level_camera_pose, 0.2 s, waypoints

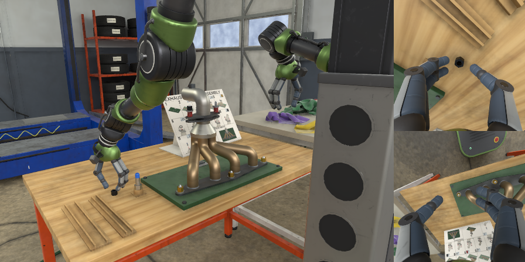R 308 171 1013, 0 100 0, -88 0 -47, 62, tips 0 -40 145, 12 39 146, -12 39 147. L -288 416 900, 10 99 -3, -94 10 33, 39, tips 0 29 146, 12 -27 147, -12 -28 147. Base. Camera 453, 0 25 97, 100 1 0
R577543503500600500412500453062t500500500i500500500m500500500 L428604475510599497406510533039t500500500i500500500m500500500 B500500500

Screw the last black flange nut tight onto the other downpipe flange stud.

L428608475509600497409510540029t500496500i500506500m500505500
